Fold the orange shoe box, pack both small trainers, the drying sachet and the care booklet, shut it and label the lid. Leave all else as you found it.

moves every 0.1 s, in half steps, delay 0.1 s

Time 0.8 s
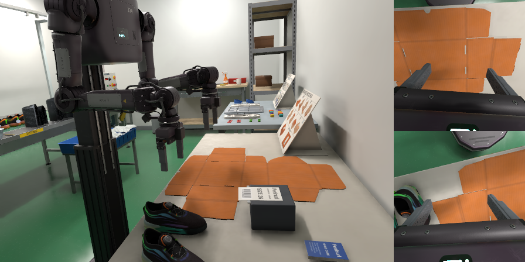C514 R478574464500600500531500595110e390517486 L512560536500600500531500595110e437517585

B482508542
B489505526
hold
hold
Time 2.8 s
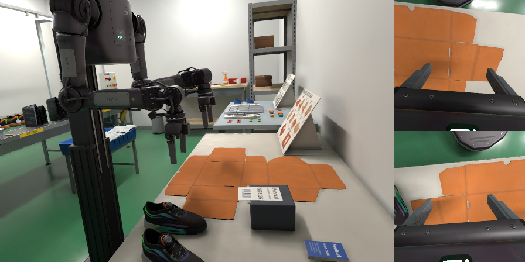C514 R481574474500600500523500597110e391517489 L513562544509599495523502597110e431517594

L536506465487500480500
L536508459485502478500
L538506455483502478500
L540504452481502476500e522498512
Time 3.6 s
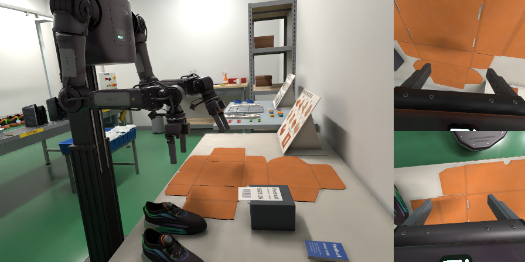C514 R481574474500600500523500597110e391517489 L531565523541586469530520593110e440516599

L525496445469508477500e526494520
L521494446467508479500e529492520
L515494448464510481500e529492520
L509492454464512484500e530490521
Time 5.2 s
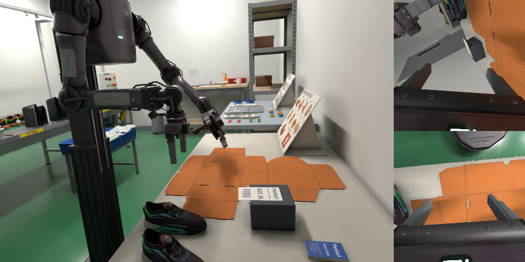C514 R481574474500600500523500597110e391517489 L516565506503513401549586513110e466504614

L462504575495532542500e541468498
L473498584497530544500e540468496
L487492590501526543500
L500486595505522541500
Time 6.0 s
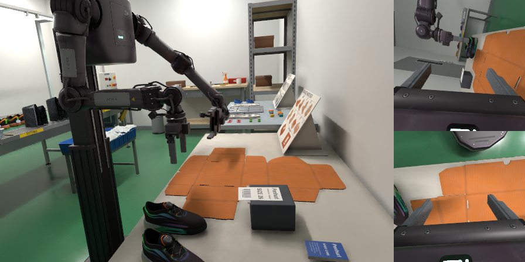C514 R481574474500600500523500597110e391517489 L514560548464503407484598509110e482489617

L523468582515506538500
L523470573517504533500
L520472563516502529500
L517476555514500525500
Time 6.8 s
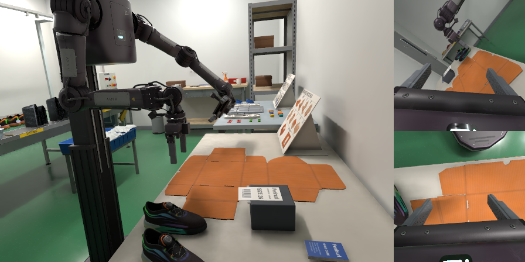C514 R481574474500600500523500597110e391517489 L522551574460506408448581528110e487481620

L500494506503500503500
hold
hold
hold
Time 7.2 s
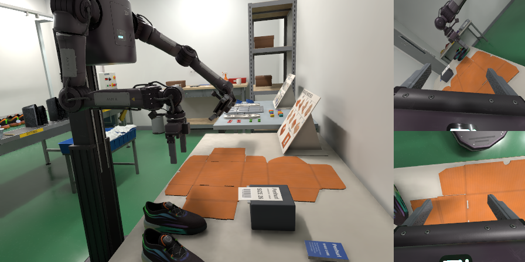C514 R481574474500600500523500597110e391517489 L523550575460507409447580529110e487480620

hold
hold
L493494495
hold
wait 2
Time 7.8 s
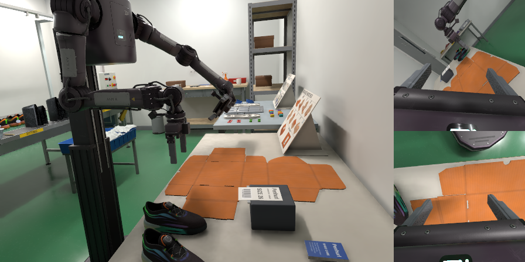C514 R481574474500600500523500597110e391517489 L523550574460507409447580529110e487480621

R503498500499498499500
R521494502496494493500
R555488510494486484500
R587478521490478477500
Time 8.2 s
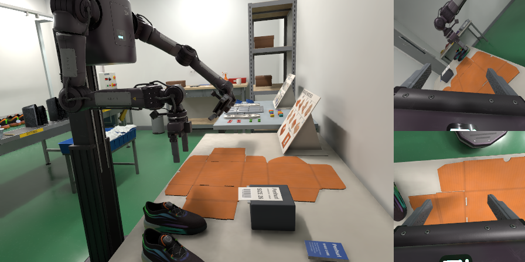C514 R487573475506600497518502598110e393517487 L522550574460507409447580529110e487480621

R613468535487468468500e553500454 L496498498
R624462553489460461500e562496443
R621460571492454461500e570490437
R604464581495450464500e574482433
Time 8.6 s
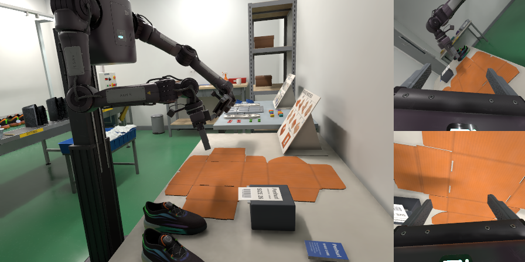C514 R513565487532594494491509599110e406516474 L522550574460507409447580529110e487480621

R574476584501446472500e574472427
R536496572505446485500e571464427
R503514548504452499500e567458431
R476528519504460510500e560452435
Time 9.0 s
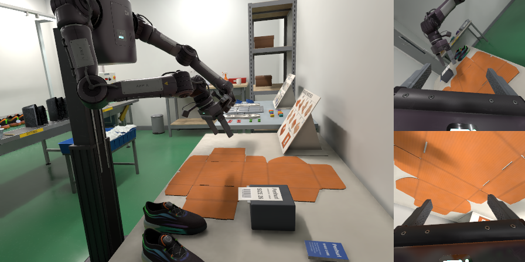C514 R524564501544589508459512590110e418511462 L522550574460507409447580529110e487480621

R457534491503468519500e549450441
R448532469500476524500e542454451
R447526459499486525500e534460463
R457518461498492521500e525470474
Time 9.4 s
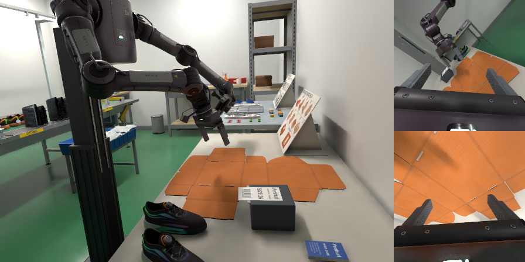C514 R514571497526595516439503579110e429499447 L522550574460507409447580529110e487480621

R472510472499496514500e516480485
R486502488e512492495
hold
hold
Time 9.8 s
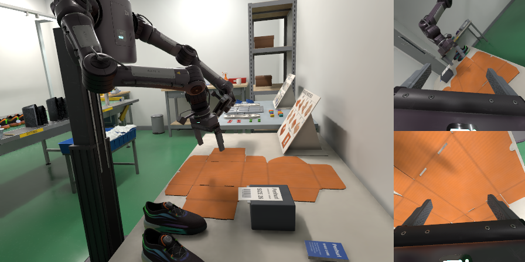C514 R510573494520597517437500578110e431496445 L522550574460507409447580529110e487480621

R497498500
hold
R497506500 L496504498
R497522500e504518504 L496520498e499530484
R497538500e504536504 L494536497e499546484
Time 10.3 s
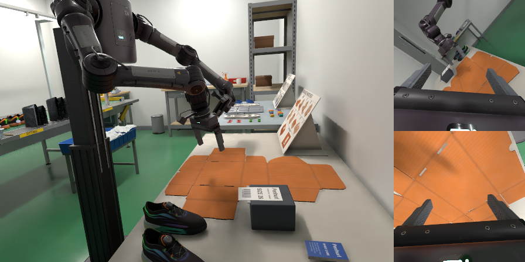C514 R510574494520597516437500578110e431498445 L522551574460507409447580529110e487482620

R499548499e504544504 L496546498e498556483
R499544499e504542504 L499542499e498552486
R497540500e504540502 L496538498e499546493
R497532500e506538500 L496530498e501538501
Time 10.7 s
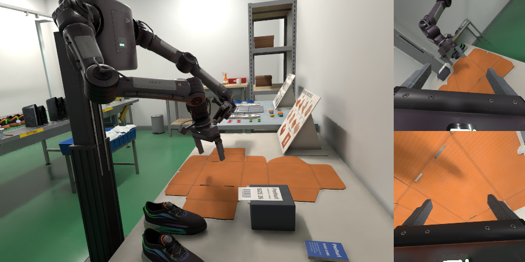C514 R510583494520597516437500578110e431505445 L522560574460507409447580529110e487490618

R496520498e506534500 L496518498e504526510
L497504500
hold
hold
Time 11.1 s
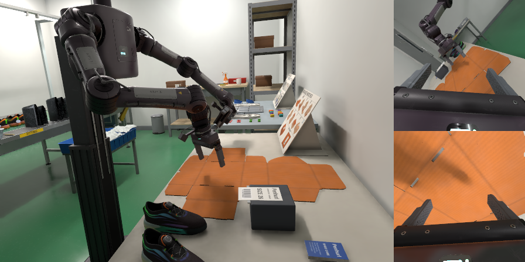C514 R510588494520597516437500578110e431512445 L523565574460507409447580529110e487495621

hold
hold
R499534499500500500494 L496498498500500500460
R500566497500502500500 L496498498500500500460
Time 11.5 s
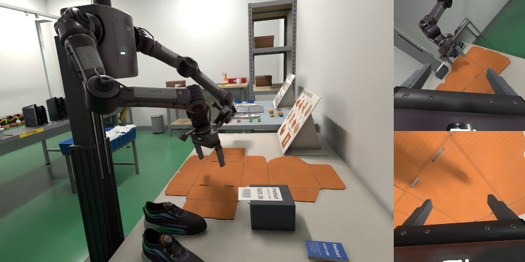C514 R510589494520597517437500578110e431512445 L522565574460507409447580529110e487495621

R497564497 L496498498500500500460
R499544499 L496496498500500500460
R497526500499500499500 L496496498500500500460
R497514500 L496496498500500500460
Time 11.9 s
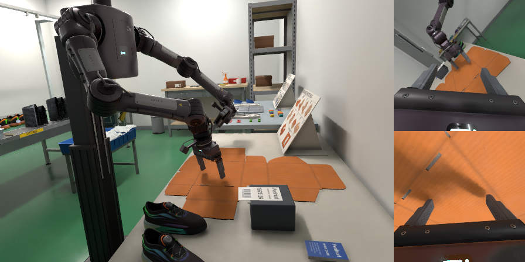C514 R511601493520597516438499578104e431514448 L522565574460507409447580529079e487495621

R499510499 L494498500500500500460
R497512497 L496498498500500500460
L499498499500500500465
hold
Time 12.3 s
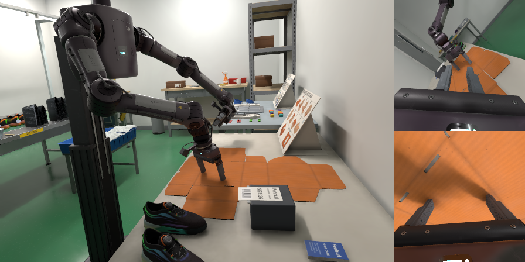C514 R511602493520597516438500578104e431514449 L522565574460506409447580529021e487495620

hold
hold
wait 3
L500498497
hold
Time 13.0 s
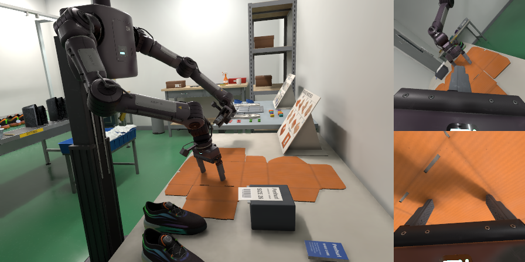C514 R511602493520597516438500578104e431514449 L522565574460506409447580529000e487496620

L499498499
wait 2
R494512500
R487512501
R474512504
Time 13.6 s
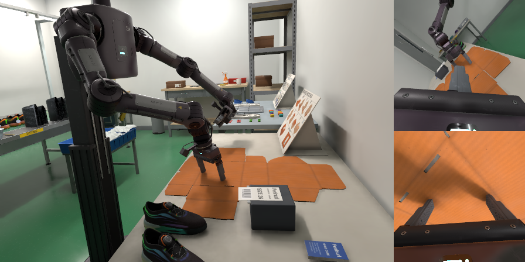C514 R511602493520597516438500578104e431514449 L522565574460506409447580529000e487496620

R458512511
R450512513
R450512513
R451512512
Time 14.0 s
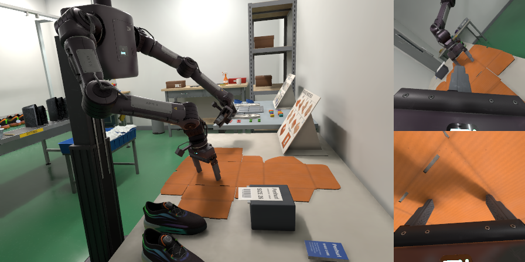C514 R504602496521596516438500579104e425516446 L523565574460506409447580529000e487495620

R454512512
R455512513
R457512515
R455512519
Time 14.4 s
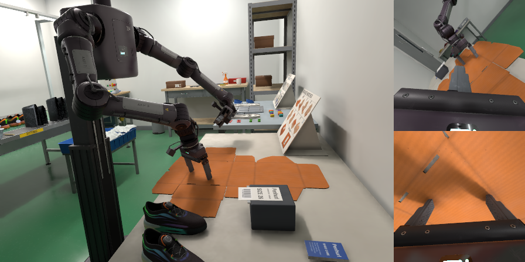C514 R497602498521596516438500579104e421516444 L523565574460506409447580529000e487496620

R457512521
R461512522
R463512525
R463512531
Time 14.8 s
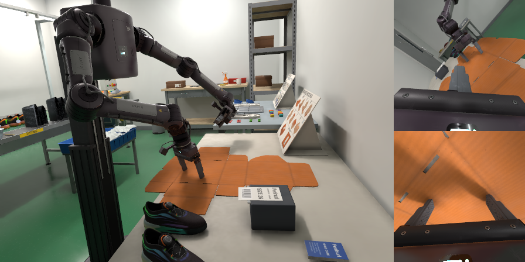C514 R490602503521596516439500579104e417517444 L523565574460506409447580529000e487496620

R463512531
R464512532
R466512531
R466512531e498504507
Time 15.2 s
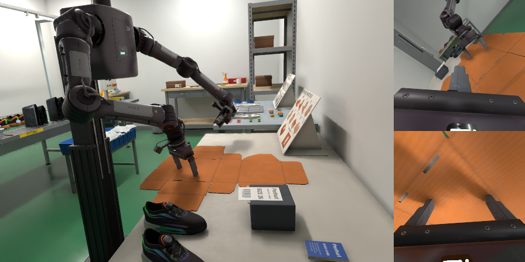C514 R484602509521596516439500579104e414518445 L523565574460506409447580529000e487496620

R465512529
R465512529
R466512531
R475512520
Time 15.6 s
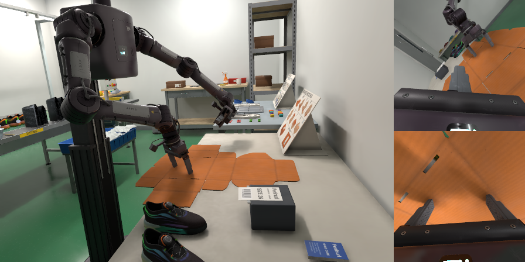C514 R478602516521596516438500579104e413519446 L523565574460506409447580529000e487496620

hold
hold
R493512501499498484500 L500496497
R496512501499498469500 L503496497
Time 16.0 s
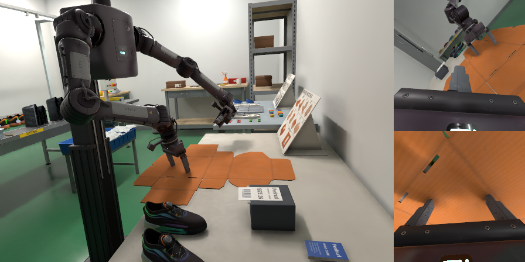C514 R477602518523596516438501579104e411518445 L523565574460506409447580529000e487496619

R497512497497500464500 L504494496
R499512496497500464500 L504496496e502502496
R499512496496500463500 L504498499501502499500e500500503
R500514494496500463500 L503498500e500500503
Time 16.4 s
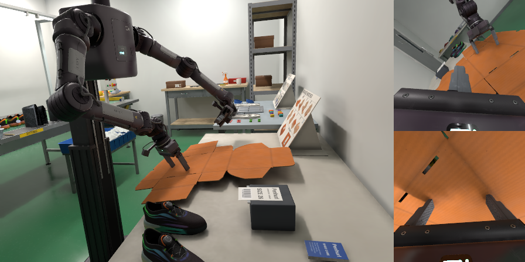C514 R477601518545588516440516578104e410515439 L524564574460506409447580529000e487496619

R499514493497498464500 L503498500500500500500e499500501
R499514493497498464500 Le500502500
R502514493495500464500
R502514493495500464500
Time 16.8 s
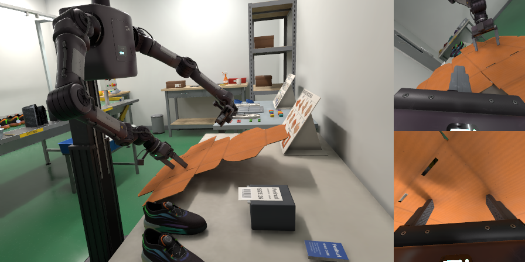C514 R476600518570569518446535577104e408517442 L524564574459507409448580529000e487496619

R503514492495500464500
R503514492495500464500
R506514492492500464500
R506514492492500464500e497530554
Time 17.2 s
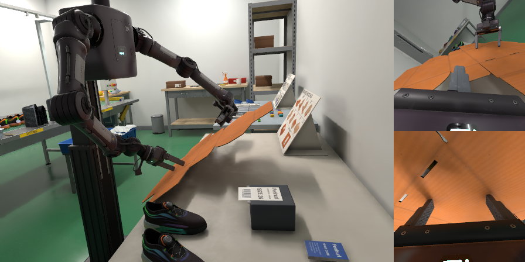C514 R475600518587546518457551575104e405523450 L524564574459507409448580529000e487496619

R508514490490500466500e497530559
R509512492490500468500e494526562
R510512491494502481500
hold
